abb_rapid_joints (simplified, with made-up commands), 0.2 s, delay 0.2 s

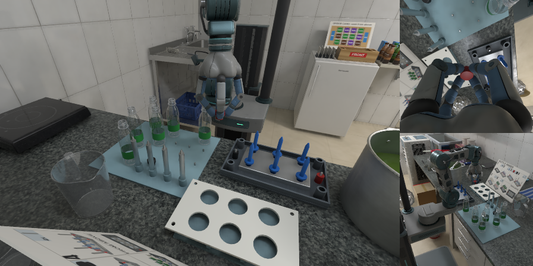R joints 1 -10 -18 115 -19 75 -84, 487 84 229, 12 10 -99, -36 93 5, 23, tips 0 -20 156, 21 0 157, 0 21 157, -20 0 156. Torso joints 541. Base. Camera 978 228 484, -77 -32 -55, -39 92 1
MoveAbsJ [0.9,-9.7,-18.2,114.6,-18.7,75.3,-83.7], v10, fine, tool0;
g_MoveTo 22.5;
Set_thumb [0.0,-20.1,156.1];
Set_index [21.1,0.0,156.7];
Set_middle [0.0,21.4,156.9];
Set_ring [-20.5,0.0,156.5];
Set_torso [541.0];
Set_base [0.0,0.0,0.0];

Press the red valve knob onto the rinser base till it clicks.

MoveAbsJ [-15.4,-14.1,-14.1,110.9,-11.9,75.5,-68.6], v400, fine, tool0;
g_MoveTo 8.0;
Set_thumb [0.0,0.0,145.1];
Set_index [-11.7,0.0,135.2];
Set_middle [0.0,-12.5,133.9];
Set_ring [11.0,0.0,135.0];
